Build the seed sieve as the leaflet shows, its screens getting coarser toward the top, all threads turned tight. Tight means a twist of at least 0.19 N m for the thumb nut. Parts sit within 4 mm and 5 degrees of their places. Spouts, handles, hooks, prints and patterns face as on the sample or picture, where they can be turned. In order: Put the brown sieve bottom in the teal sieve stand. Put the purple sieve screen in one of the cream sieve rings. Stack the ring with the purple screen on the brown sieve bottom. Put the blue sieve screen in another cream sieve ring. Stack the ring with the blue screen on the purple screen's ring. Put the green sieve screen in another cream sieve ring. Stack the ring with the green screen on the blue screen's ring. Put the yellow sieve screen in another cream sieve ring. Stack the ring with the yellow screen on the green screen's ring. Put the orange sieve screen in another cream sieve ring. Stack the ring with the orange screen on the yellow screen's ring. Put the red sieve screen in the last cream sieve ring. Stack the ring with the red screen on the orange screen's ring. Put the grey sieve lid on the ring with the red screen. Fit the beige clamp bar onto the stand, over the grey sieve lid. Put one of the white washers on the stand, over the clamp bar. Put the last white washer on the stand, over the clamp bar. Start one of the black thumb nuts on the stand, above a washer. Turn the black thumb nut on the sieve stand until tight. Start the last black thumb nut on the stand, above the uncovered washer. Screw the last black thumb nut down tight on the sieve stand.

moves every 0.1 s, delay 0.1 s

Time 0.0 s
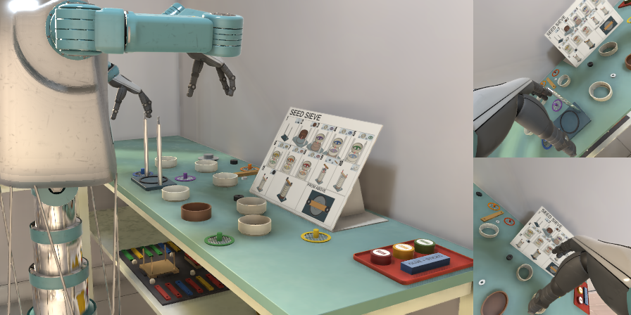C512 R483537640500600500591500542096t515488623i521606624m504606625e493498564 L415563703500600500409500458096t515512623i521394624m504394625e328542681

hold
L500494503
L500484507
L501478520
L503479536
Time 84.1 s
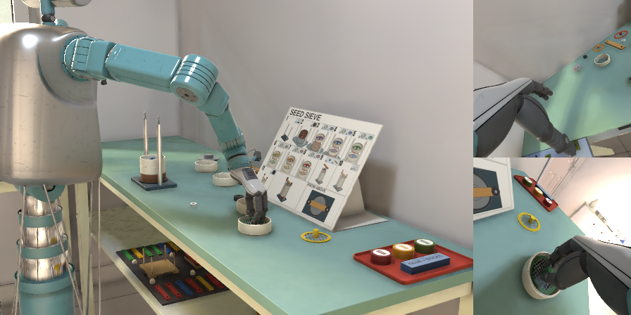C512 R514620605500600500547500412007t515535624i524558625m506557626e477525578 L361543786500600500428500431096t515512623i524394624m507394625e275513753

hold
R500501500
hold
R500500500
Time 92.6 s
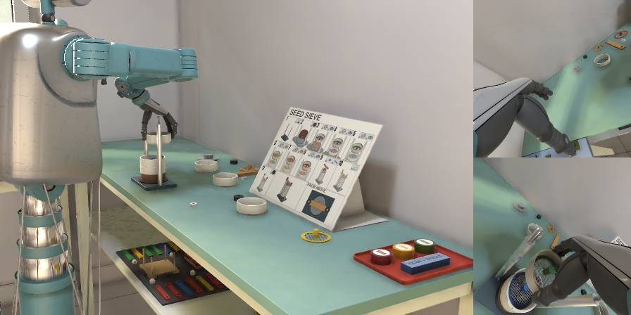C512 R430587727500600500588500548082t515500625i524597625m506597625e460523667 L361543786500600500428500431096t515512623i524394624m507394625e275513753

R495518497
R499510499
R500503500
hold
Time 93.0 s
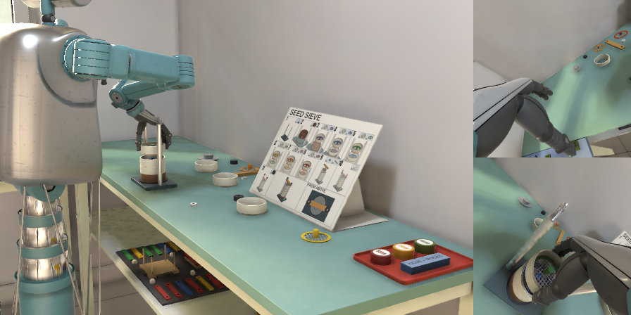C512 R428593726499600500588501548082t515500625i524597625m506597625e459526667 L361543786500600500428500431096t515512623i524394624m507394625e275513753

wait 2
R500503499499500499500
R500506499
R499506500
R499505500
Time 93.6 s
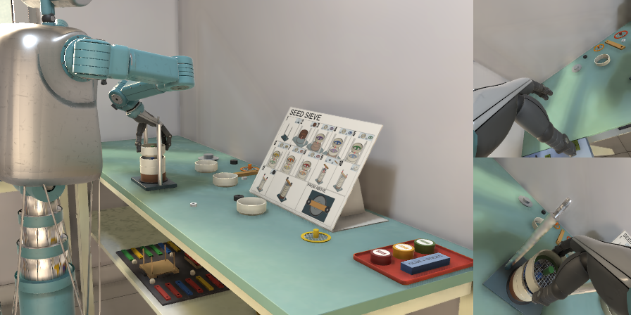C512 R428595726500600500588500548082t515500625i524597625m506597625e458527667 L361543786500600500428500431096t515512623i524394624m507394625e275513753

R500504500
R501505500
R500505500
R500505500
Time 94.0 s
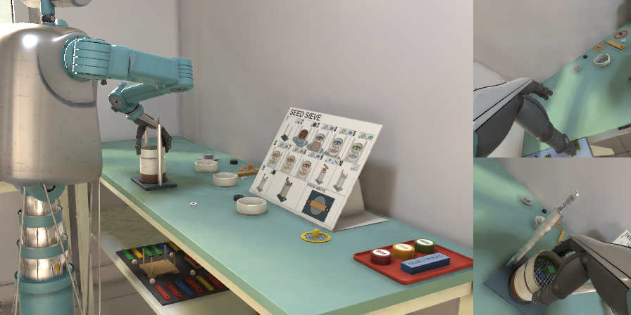C512 R428596726500600499588500548082t515500625i524597625m506597625e458528667 L361543786500600500428500431096t515512623i524394624m507394625e275513753

R500503500
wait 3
Ri500493501
R500500500t500507501i500497501m500497500
Rt500499500i500501500m500501500
hold
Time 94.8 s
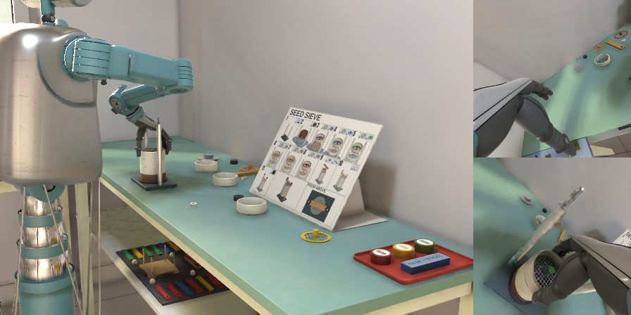C512 R428598726500600500588500548085t515498624i524598625m506598625e458529667 L361543786500600500428500431096t515512623i524394624m507394625e275513753

Rt500499500i500502500m500502500
R500499500t500498500i500502500m500502500
R500497500t500497500i500503500m500503500
R500493500t500490499i500506499m500507500
R500488500
R500483500
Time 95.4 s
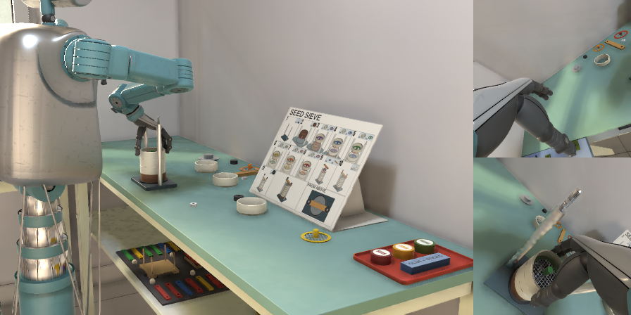C512 R428596726500600500588500548096t515491624i524604625m506603625e458527667 L361543786500600500428500431096t515512623i524394624m507394625e275513753

R500482500
R500488500e501489501
Re500493501
hold
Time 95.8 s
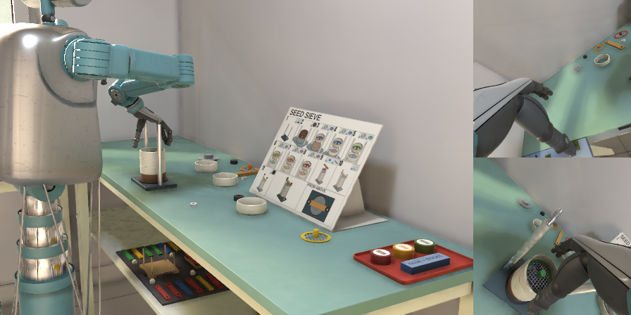C512 R428590726500600500588500548096t515488623i524606624m506606625e459524667 L361543786500600500428500431096t515512623i524394624m507394625e275513753

hold
hold
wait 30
R509494501t500508502i500498501m500497500
R521488503t500513502i500492501m500492500
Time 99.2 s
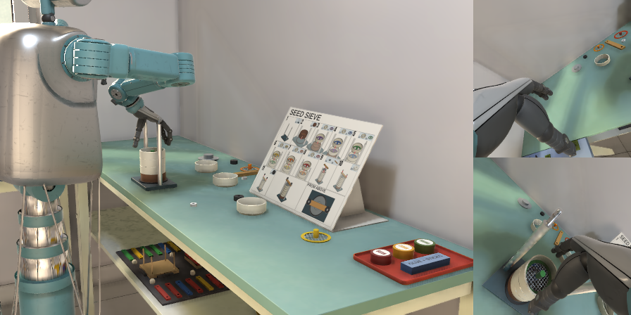C512 R428590726500600500588500548096t515488623i524606624m506606625e459524667 L361543786500600500428500431096t515512623i524394624m507394625e275513753

R534484503t500516501i500489501m500488500
R544482501t500512500i500488500m500488500
R550482498t500510500i500489500m500488500
R552483495t500511500i500489500m500488500e525485470
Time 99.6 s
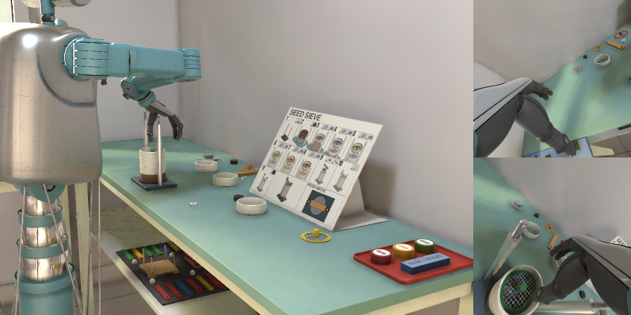C512 R443583727500600500588500548074t515504624i524593625m506593625e468518658 L361543786500600500428500431096t515512623i524394624m507394625e275513753

R553487490t500514500i500488500m500488500e523486469
R553490485t500512500i500489500m500488500e522489466
R551494478t500503500e521493463
R548497473t500502500i500498500m500498500e520496459
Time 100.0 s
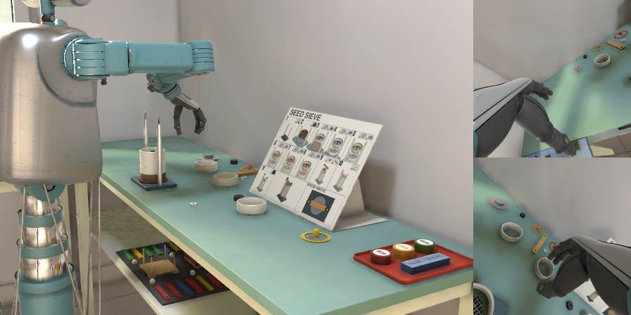C512 R465578722500600500588500548046t515518625i524579626m506579625e478513644 L361543786500600500428500431096t515512623i524394624m507394625e275513752

R545501468501501499500t500499500i500498500m500498500e518498456
R543503465501502499500e515500455
R540506461500505500500t501505499i499496499m500496499e511501458
R537509459499509500500t500502500i500498500m501498500e508502460
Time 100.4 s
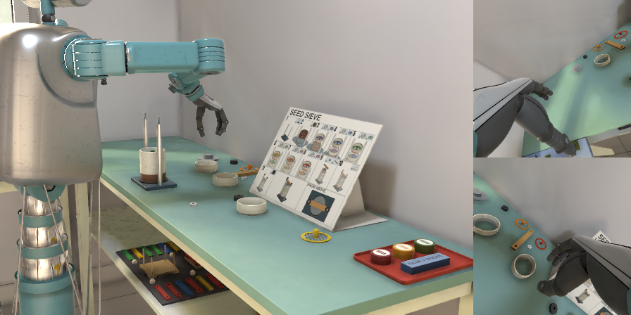C512 R484578708500600501589499546044t515518625i524577626m506576625e484513626 L361543786500600500428500431096t515512623i524394624m507394625e275513753

R535510457499511500500t500503500i500498500e506503461
R533510456500512500500t500507499i500496500m500497500e503504464
R532511456500513500500t500501500i500499500m500499500e501505465
R531511455500514500500t500499500i500499500e499505466
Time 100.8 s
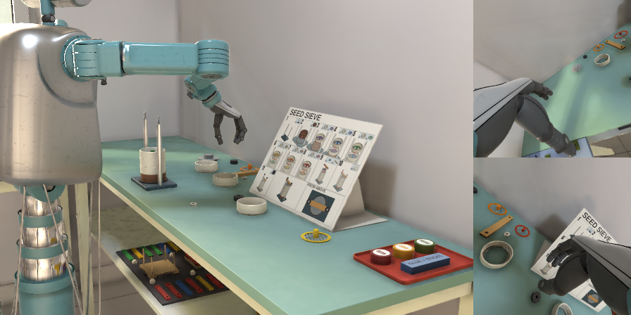C512 R497582692500600500594500534038t515521624i524574625m507574625e486514614 L361543786500600500428500431096t515512623i524394624m507394625e275513753

R530512453500515500500e498504467
R530511454500515500500
R529511454499515500500
R528512453499516500500
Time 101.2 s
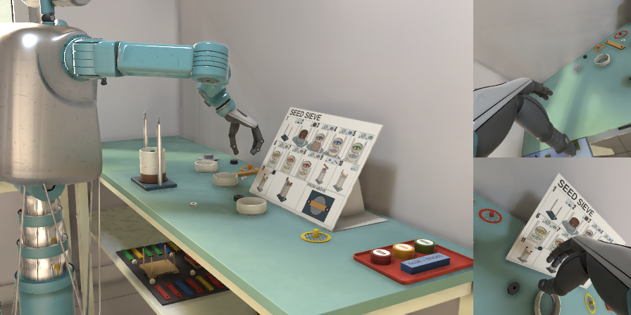C512 R511587671500600500599500511037t515521624i524573625m507573625e484516596 L361543786500600500428500431096t515512623i524394624m507394625e275513752

R527512452500516499500
R527511452500516499500
R527511452500516500500e494499480
R527511453500516500500
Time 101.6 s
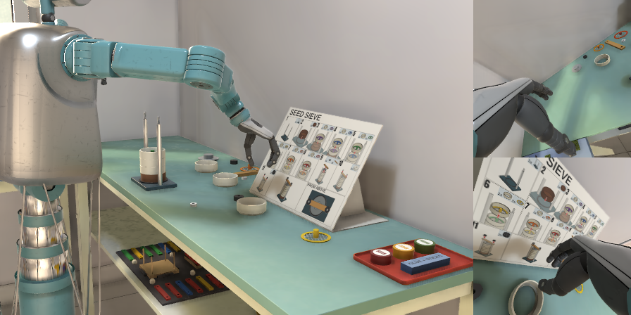C512 R523592650500600500599500487037t515521624i524573625m507573625e481518585 L361543786500600500428500431096t515512623i524394624m507394625e275513752

R527511452500515500500
R526512452499515500500
R526512452499514500500
R526512453500513500500
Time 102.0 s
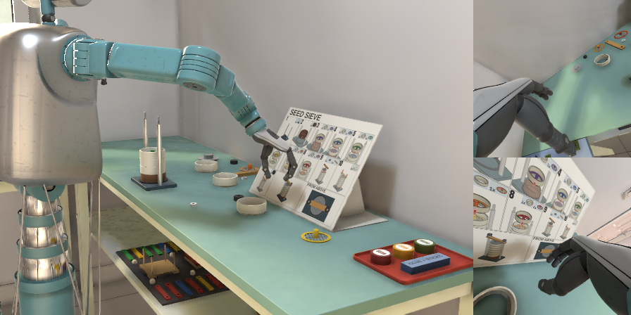C512 R534597630500600500594500466037t515521624i524573625m507573625e479519579 L361543786500600500428500431096t515512623i524394624m507394625e275513753

R526513452500512499500
R526514452500511499500
R525515453500508500500
R523516456500505500500e500502500
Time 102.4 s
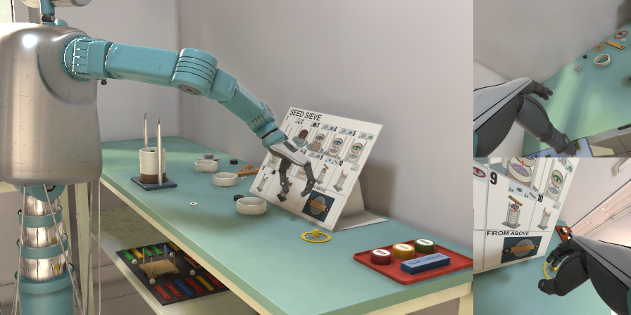C512 R545603610500600500587500450037t515521624i524573625m507573625e477521576 L361543786500600500428500431096t515512623i524394624m507394625e275513753

R520516462
R517516470500501499500
R510517479
R506514488
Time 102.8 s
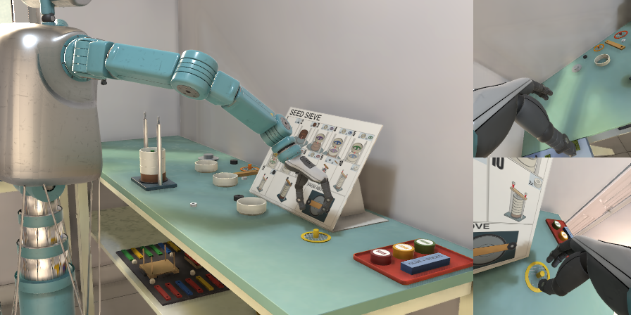C512 R552610595500600500585500448037t515521624i524573625m507573625e478523578 L361543786500600500428500431096t515512623i524394624m507394625e275513753

R503508495
R501503499
hold
hold
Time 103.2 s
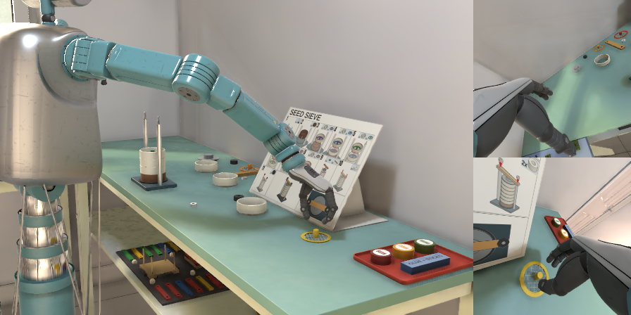C512 R554613593500600500585500448037t515521624i524573625m507573625e478524579 L361543786500600500428500431096t515512623i524394624m507394625e275513753

R500501500
R500509500t500506500i500494500m500494500
R500517500t500511500i500488500m500488500
R499520500t500512500i500488500m500488500
R500518501t500511500i500489500m500489500
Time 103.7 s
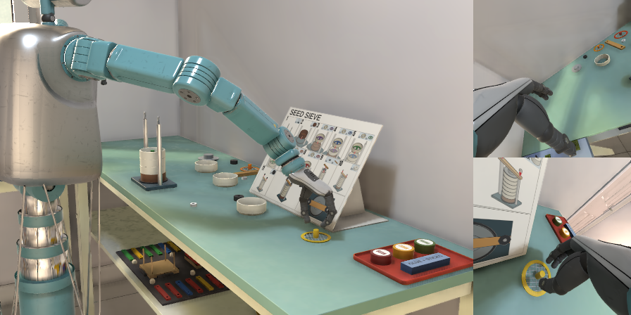C512 R554616593500600500585500448028t515525624i524568626m507569625e478526580 L361543786500600500428500431096t515512623i524394624m507394625e275513753

R500513501t500502499i500498499m500499499
R500509500t500506498i499496499m500497499
Rt500502500i500498500m500497500
Rt500501500i500499500m500498500
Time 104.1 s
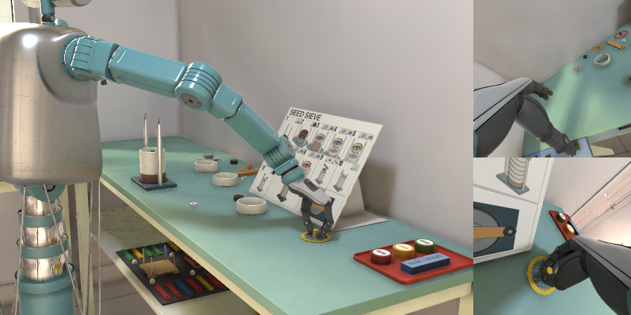C512 R553622593500600500585500447011t515534624i524559625m507561625e479529584 L361543786500600500428500431096t515512623i524394624m507394625e275513753

Rt501504499i500497499m500498499
R500501500t501507498m499497499
Rt501505498m500498499
Rt500505498m500497499
Rt500505499
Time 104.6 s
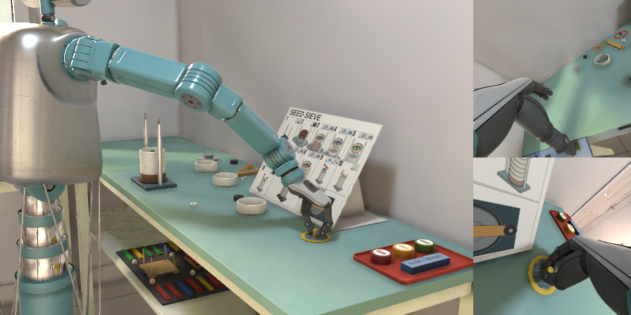C512 R553623593500600500585500448008t515535623i524558625m507558625e479529584 L361543786500600500428500431096t515512623i524394624m507394625e275513753

Ri499497500
hold
hold
Rt500506498i499496499m499496499
hold
Rt501507498
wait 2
R500498500
R500495500
R500489500
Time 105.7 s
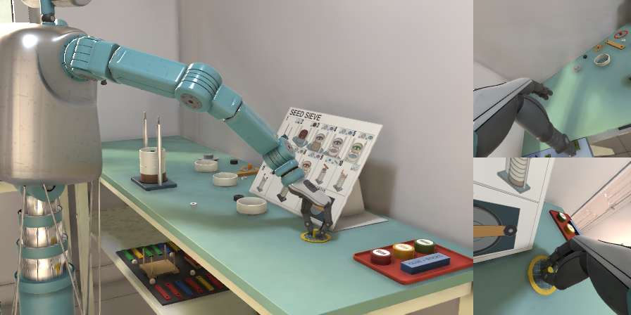C512 R553622593500600500585500448007t515536624i523557625m506558625e479529584 L361543786500600500428500431096t515512623i524394624m507394625e275513753

R499484501
R495480506
R489479513
R479482524t500507498
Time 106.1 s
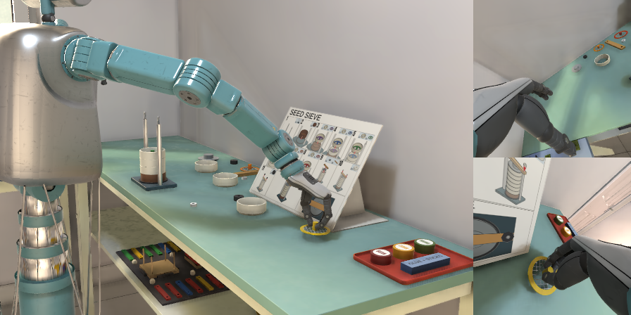C512 R553616594500600500585500448007t515536624i523557625m506558625e478526580 L361543786500600500428500431096t515512623i524394624m507394625e275513753

R471486534t500508498i500495498
R467489539e501492499
R467492541m500496498
R467494542
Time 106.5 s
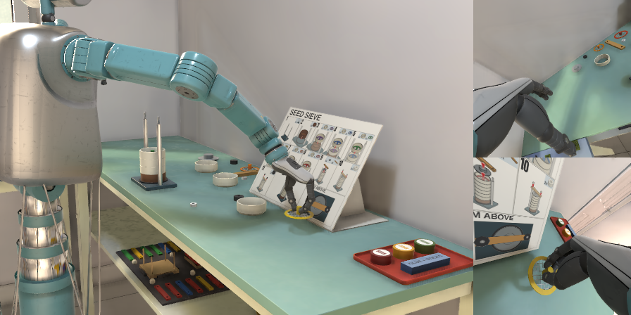C512 R542610607501600500585499448006t515536624i524556625m506558625e477522576 L361543786500600500428500431096t515512623i524394624m507394625e275513753

R468495543
R470497544
R471500545
R471502544e510504530
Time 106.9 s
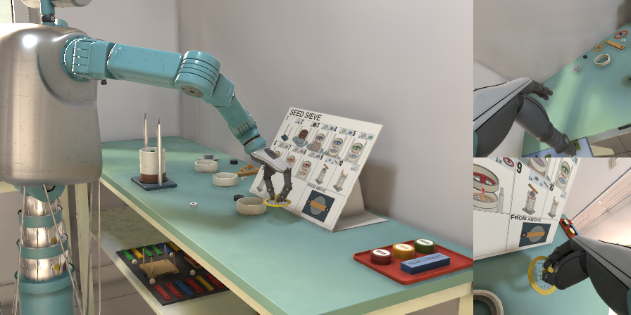C512 R529607625501600500585499447006t515536624i524556625m506558625e479522581 L361543786500600500428500431096t515512623i524394624m507394625e275513753

R472504541
R476505535
R480507528
R487507520
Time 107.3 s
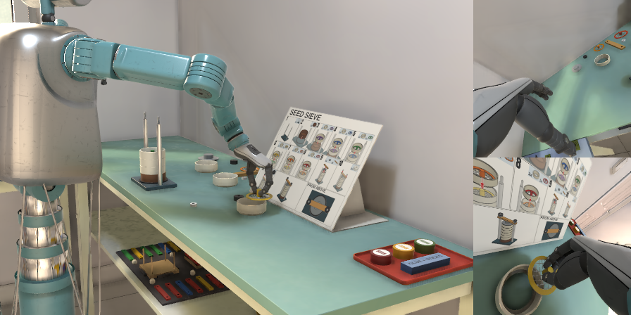C512 R516609643500600500585500448006t515536624i524556625m506558625e483525595 L361543786500600500428500431096t515512623i524394624m507394625e275513753

R492507513
R496505507
hold
hold
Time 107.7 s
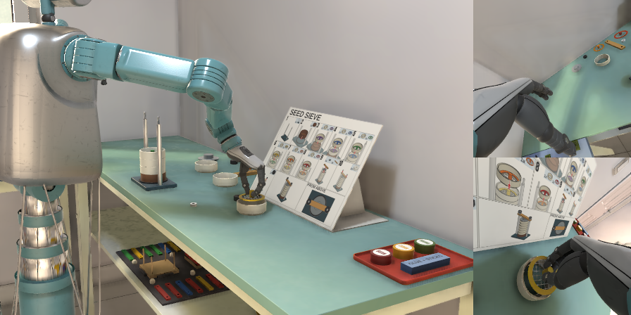C512 R513611648500600500585500447006t515536624i524556625m506558625e484527599 L361543786500600500428500431096t515512623i524394624m507394625e275513753

hold
Rt502508498
hold
R500501500
R500503500
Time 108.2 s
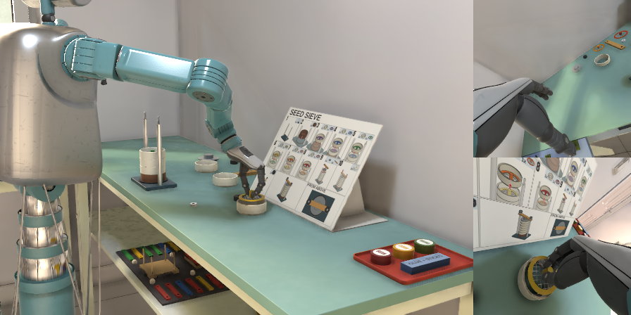C512 R513612648500600500585500448006t515536624i524556625m506558625e484527599 L361543786500600500428500431096t515512623i524394624m507394625e275513753

R500505500
R500505500
R500505500
R500505500
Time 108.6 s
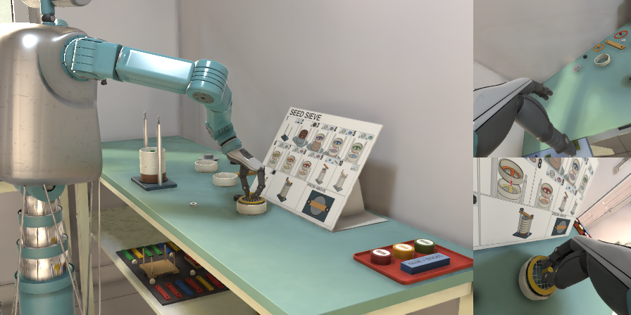C512 R513614648500600500585500448006t515536624i524556625m506558625e484528600 L361543786500600500428500431096t515512623i524394624m507394625e275513753

R500508500
R499511500
R499513500
R500513500e500504508
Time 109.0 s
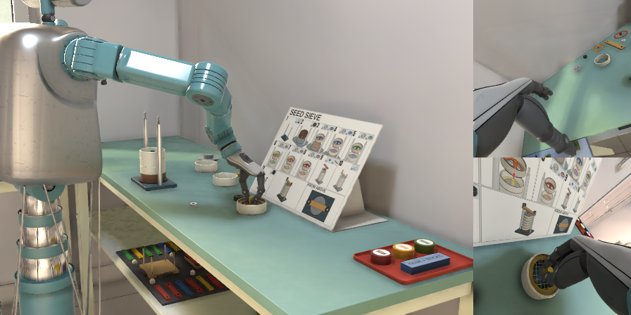C512 R513618648500600500585500448006t515536624i524556625m506558625e483530601 L361543786500600500428500431096t515512623i524394624m507394625e275513753

R501509500
hold
R500501500
hold
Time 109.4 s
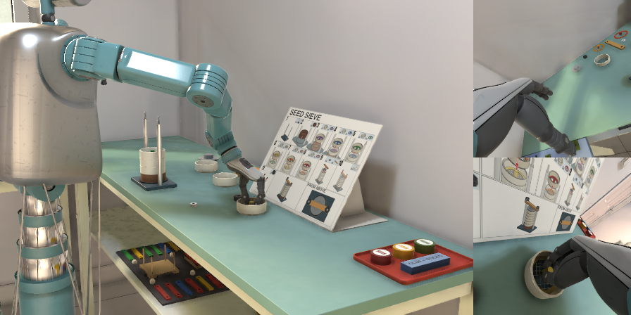C512 R513620648500600500585500448006t515536624i524556625m506558625e483530602 L361543786500600500428500431096t515512623i524394624m507394625e275513753

hold
R500499500t501507498m500497499
Rt500503499i499498499m500499499
R500499500t500499500i500501500m500501500
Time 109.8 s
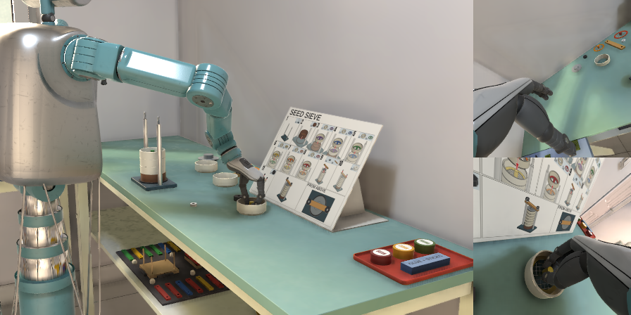C512 R513620648500600500585500448007t515536624i524556625m506558625e483530602 L361543786500600500428500431096t515512623i524394624m507394625e275513753

R500498500i500501500m500501500
R500494500t500498500i500502500m500502500
R500489500t500498500i500502500m500502500
R500485500t500495500i500505500m500505500
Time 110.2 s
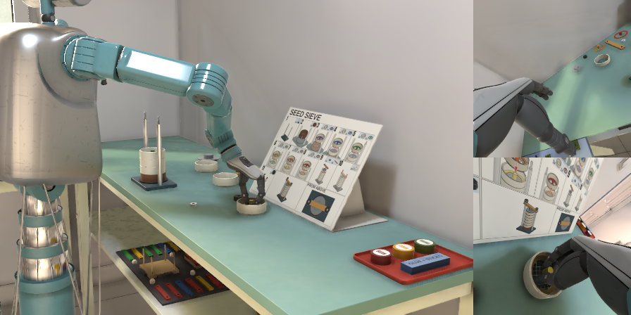C512 R513618648500600500585500448011t515533624i524559625m506560625e483529601 L361543786500600500428500431096t515512623i524394624m507394625e275513753

R500484500t500490500i500511500m500510500
R500489500t500486500i500515500m500514500
hold
hold
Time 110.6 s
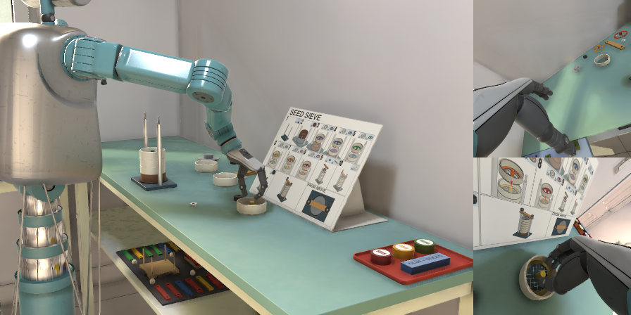C512 R513613648500600500585500448036t515521624i524572625m506573625e484527600 L361543786500600500428500431096t515512623i524394624m507394625e275513753

hold
hold
hold
R500500500499500501500t500496500i499505500m500504500
R500499500t500490500i499510500m500510500
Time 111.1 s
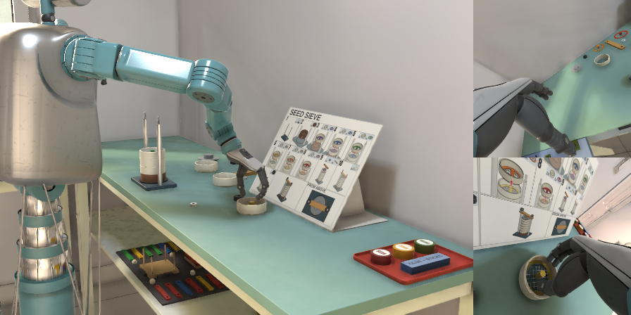C512 R513613648500600500585500448042t515518624i524575625m506576625e484527600 L361543786500600500428500431096t515512623i524394624m507394625e275513753

Rt500485500i500515500m500515500
R500501500t500482500i500517500m500517500
R499504500t501482500i500517500m500518500
R499507501t501483499i500514500m500517500
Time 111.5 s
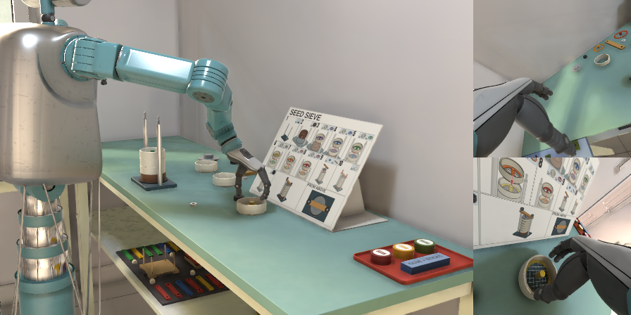C512 R513613648499600499585500447075t515502625i524592625m506592625e484527600 L361543786500600500428500431096t515512623i524394624m507394625e275513753

R499512501
R499517500i500506499
R500516499
R500511500
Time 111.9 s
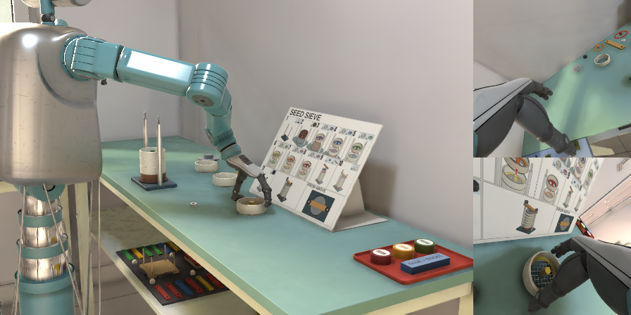C512 R512619648499600499585500448096t515488623i524605625m506606625e483530602 L361543786500600500428500431096t515512623i524394624m507394625e275513753

R500505500
R500502500
hold
hold
hold
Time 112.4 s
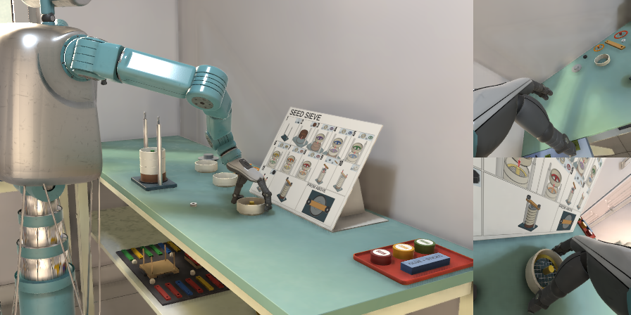C512 R513621648499600499585500448096t515488623i524606624m506606625e483531603 L361543786500600500428500431096t515512623i524394624m507394625e275513753

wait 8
R500501500t500510501i500494501m500494500
Rt500515501i500489501m500489500
Rt500510501i500489501m500488500
R500499500t500501500i500502499m500501500
Rt500505501i500503500m500502500
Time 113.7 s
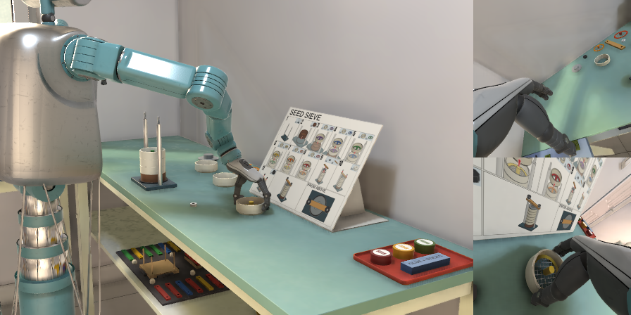C512 R513621648499600499585500448084t515497624i524596626m506596625e483531603 L361543786500600500428500431096t515512623i524394624m507394625e275513753

Rt500512502i500501501m500500501
R500498500t500517501i499492501m500492500
R500495500t500514501
R500489500i499491501
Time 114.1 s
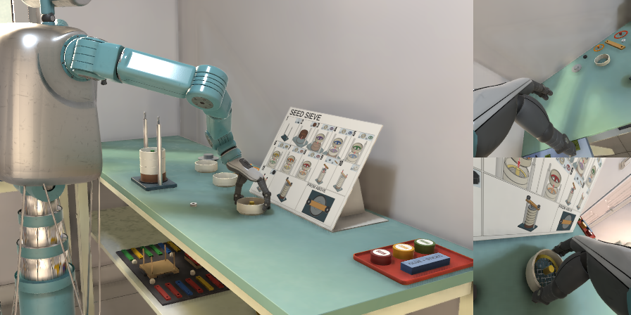C512 R513620648499600499585500448082t515501625i524599626m506598625e483531602 L361543786500600500428500431096t515512623i524394624m507394625e275513753

R499484502i500494501m500492500e502490497
R496479509500499500500e503488501
R493476519500497500500
R488474531500493500500
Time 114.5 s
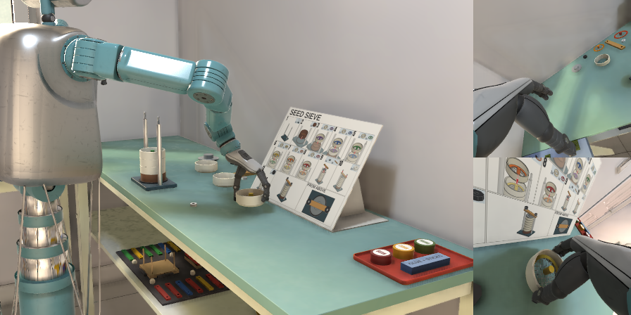C512 R511612652499600499586500449082t515501625i524598626m506598625e484527602 L361543786500600500428500431096t515512623i524394624m507394625e275513753

R484474541500490500500
R480475546500488500500
R478476548500487500500e501491531
R477477547500486500500e500489531
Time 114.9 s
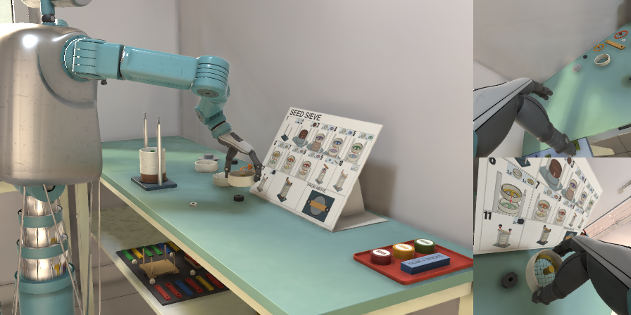C512 R505602668500600499592500462082t515501625i524598626m506598625e485525610 L361543786500600500428500431096t515512623i524394624m507394625e275513753

R476478547500485500500e498490532
R474479546500484500500e497491530
R473479545500484500500
R471480544500484501500
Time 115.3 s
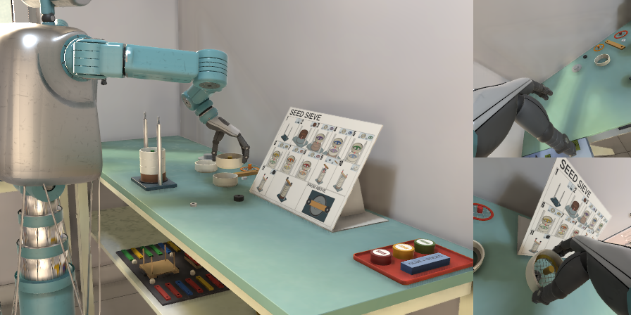C512 R493592690500600499599500486082t515501625i524598626m506598625e484520626 L361543786500600500428500431096t515512623i524394624m507394625e275513753

R468481544500483501500
R466481542500483500500e490491532
R464482540501483500500e489490531
R461484538501484500500e487491531
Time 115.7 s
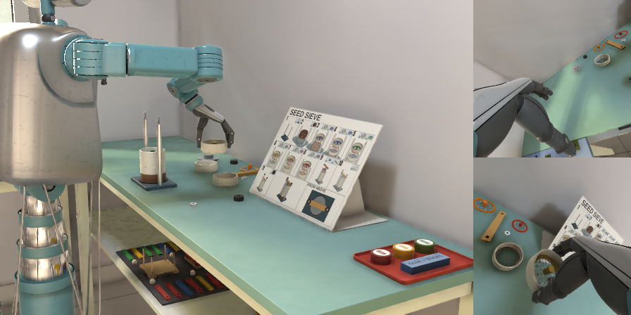C512 R479584707500600499599500510082t515501625i524598626m506598625e480517639 L361543786500600500428500431096t515512623i524394624m507394625e275513753

R459486536500484500500e486493530
R456487533500485500500e484494530
R454488531500486500500e482496529
R451492527500487501500e480498529
